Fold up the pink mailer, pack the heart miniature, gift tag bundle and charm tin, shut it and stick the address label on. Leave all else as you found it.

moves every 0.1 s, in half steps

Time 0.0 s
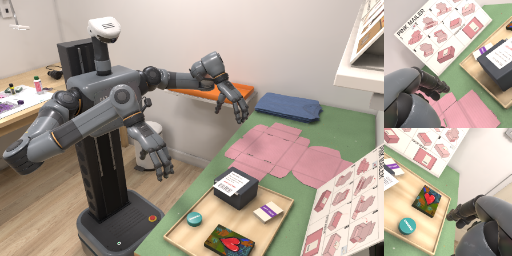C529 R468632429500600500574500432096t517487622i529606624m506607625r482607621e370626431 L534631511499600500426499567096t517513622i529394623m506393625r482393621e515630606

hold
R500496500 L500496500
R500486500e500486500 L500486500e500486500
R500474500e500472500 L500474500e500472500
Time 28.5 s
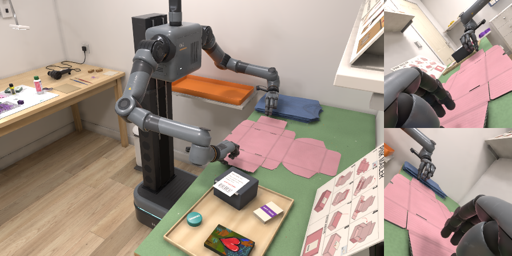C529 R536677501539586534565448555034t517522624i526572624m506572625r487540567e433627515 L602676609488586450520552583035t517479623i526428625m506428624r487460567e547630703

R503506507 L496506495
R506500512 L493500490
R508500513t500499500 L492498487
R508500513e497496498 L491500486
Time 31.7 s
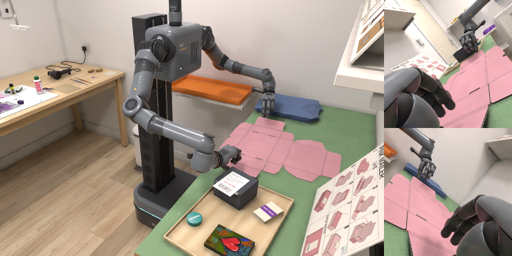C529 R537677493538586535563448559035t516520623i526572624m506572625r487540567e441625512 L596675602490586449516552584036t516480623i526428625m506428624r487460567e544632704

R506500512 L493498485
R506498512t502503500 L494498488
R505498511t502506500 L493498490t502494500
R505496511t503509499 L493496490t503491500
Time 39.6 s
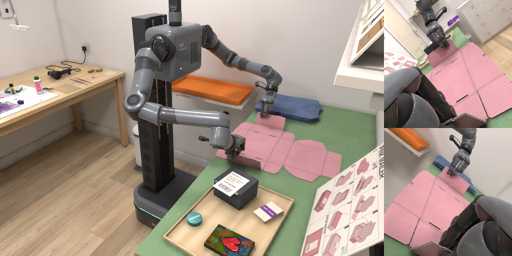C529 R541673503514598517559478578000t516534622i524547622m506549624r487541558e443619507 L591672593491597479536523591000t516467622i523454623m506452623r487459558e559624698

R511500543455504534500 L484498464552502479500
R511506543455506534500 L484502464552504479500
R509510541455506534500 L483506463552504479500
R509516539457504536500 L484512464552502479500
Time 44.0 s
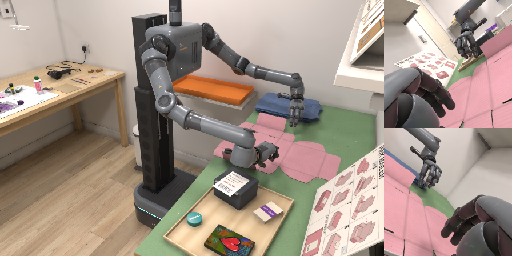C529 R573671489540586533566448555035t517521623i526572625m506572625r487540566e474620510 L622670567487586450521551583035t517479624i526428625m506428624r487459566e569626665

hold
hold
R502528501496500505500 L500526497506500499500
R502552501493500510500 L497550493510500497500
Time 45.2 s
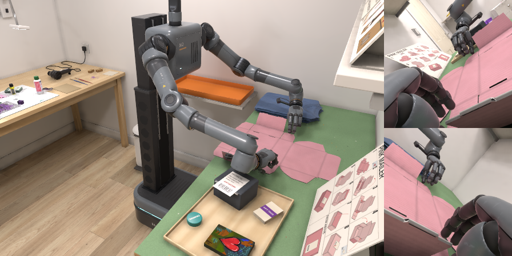C529 R574680490536588530568453556032t517523623i526572625m506572625r487540566e480620512 L622679566488588455522547586033t517477623i526428625m506428624r487459566e569627661

R506502512t500494501 L494502488
R510502517 L490504483t500503500
R512502518 L488504482
R510504517 L489502485
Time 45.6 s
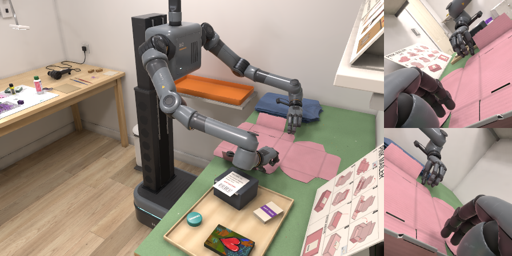C529 R575679492536589529568453557039t515517624i526572625m506572625r487540566e479621513 L620679564489589455522546586038t515482624i526428625m506428624r487459566e569627660

R510504517 L489504485e500500500
R508504513t502503500 L491504486t503497500
R506504512t503506500 L494502488t504494500
R504498508503500500500t504509500 L494496491t505491500
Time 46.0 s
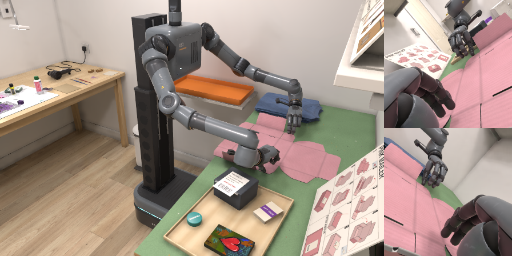C529 R576679493536589529568454557044t514512624i526572625m506572625r487540566e478622513 L619678562489589455522546586043t514488624i526428625m506428624r487459566e569627661

R503492507t505512500 L495490494t505489500
R503480507t505514500 L494480495t505486500
R503470510t505516499 L494470495t504484499
R507462515t505517498 L491462489t505483499
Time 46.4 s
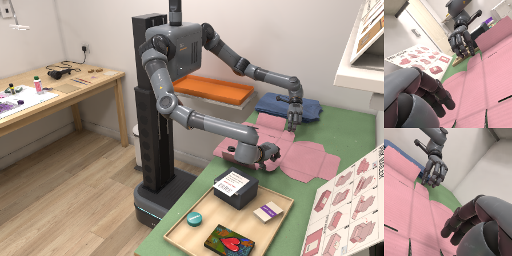C529 R576674494536589529568454557043t515513625i526572625m506572625r487540566e475622512 L619674562489589456522546586042t516486624i526428625m506428624r487459566e569627663

R510460520t505519498 L487458481t505482498
R516460526t505520497e486496492 L482458474t505481497
R516466529t506520497e489494492 L482466474t505481497
R503482507t505519497 L496484495t505482497
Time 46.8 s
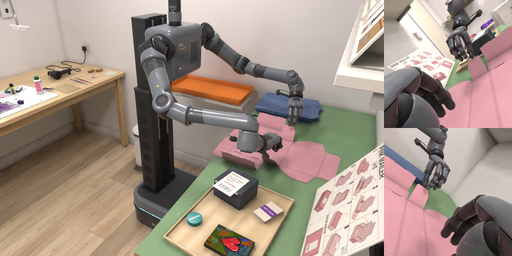C529 R578665497536589529568454557029t518526623i526572625m506572625r487540566e472620509 L617664559489589456523546586029t518473623i526427625m506428624r487459566e570625664

R488504479t504514497 L515506523
R479522460t501502499 L526522539t500499500
R478526462t497491502 L523528539t497509502
R484520478t497488503 L512518524t496512502
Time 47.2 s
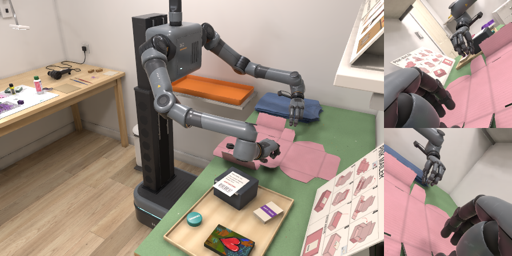C529 R574670490536588530568453556027t519529622i526572625m506572625r487540566e473619509 L622669566488588455522547586027t519471623i526427625m506428624r487459566e570625666

R493506493t497490502 L504506508
hold
Rt499497500
R500502500 L500502500t500501500
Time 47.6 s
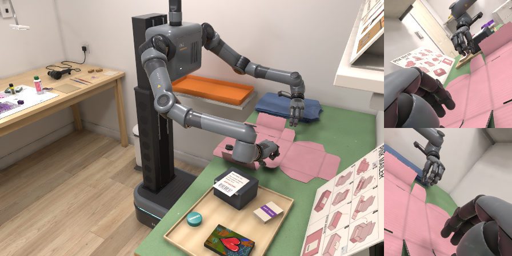C529 R573670489536588530568453556034t517522624i526572625m506572625r487540566e473619509 L622670567488588455522547586034t517478624i526427625m506428624r487459566e570625666

R500518500 L499516502
R500534500 L499532502
R500542500 L499542502
R500538500 L500540500
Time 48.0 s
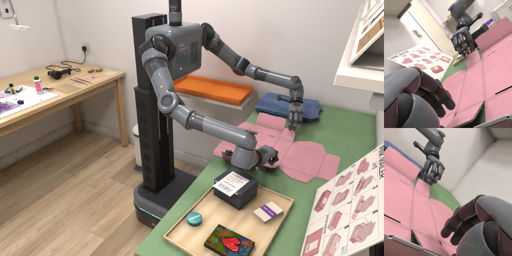C529 R573677489536588530568453556035t517521624i526572625m506572625r487540566e476620511 L622677567488588455522547586034t517478624i526427625m506428624r487459566e569627663

R508524513 L494526488
R515506523 L485506477
R512488524 L484486478e502498504
R509472519 L487470483
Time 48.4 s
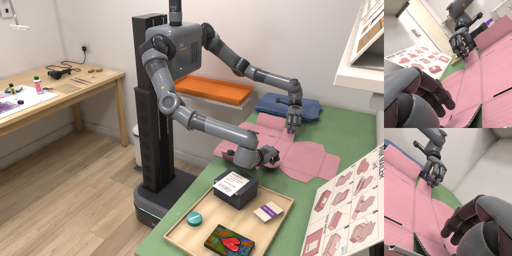C529 R576678493536588530568453556035t517521624i526572625m506572625r487540566e477622513 L619677563488588455522547586034t517478624i526427625m506428624r487459566e569627662

R511462523 L488462479
R516462529 L481464472
R521468535e486500495 L477468464
R527474542t500501500e492500497 L473474458
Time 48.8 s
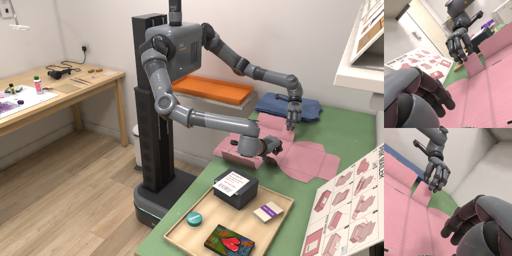C529 R580670500536588530568453556036t517520624i526572625m506572625r487540566e473622511 L615669556488588455522547586035t517479624i526427625m506428624r487459566e569627662

R529482548e500504503 L471482452
R531492549e507506507 L469492451
R531506549e511508513 L471506452t500499500
R529518548t500502500 L471518452
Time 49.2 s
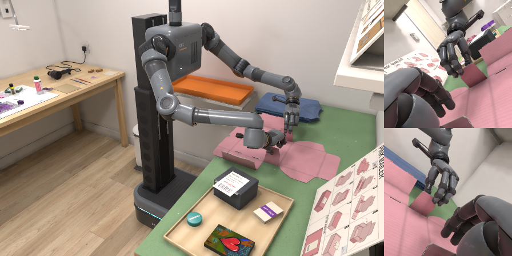C529 R587670510536588530568453556035t516521624i526572625m506572625r487540566e475623513 L608669546488588455522547586035t517479624i526427625m506428624r487459566e569627658

R525528540 L475530460
R521536532 L479536468
R515536523t501501500 L486536478
R509530514 L491530486
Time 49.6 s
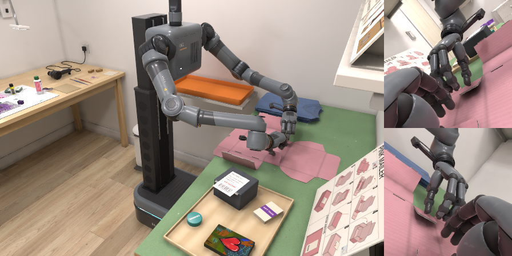C529 R591677517536588530568453556034t517522624i526572625m506572625r487540566e479626517 L604676540488588455522547586035t517479624i526427625m506428624r487459566e567629652

R504520508 L495520494
R500510503 L498510496
L498510499
Rt501499500
hold
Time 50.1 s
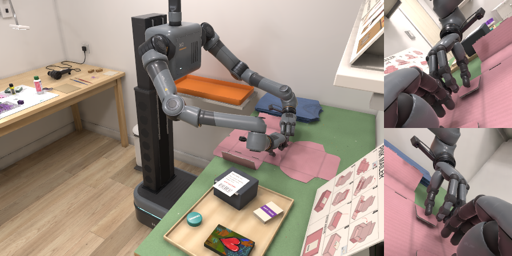C529 R591678517536588529568453557033t516523623i526572625m506572625r487540566e480626518 L604677539489588455522547586033t516477623i526427625m506428624r487459566e566629650

R500506500t501498500 L501504498
R496488492 L505488506t501502501
R488470482 L510468517
R479460468t501498500 L521458532
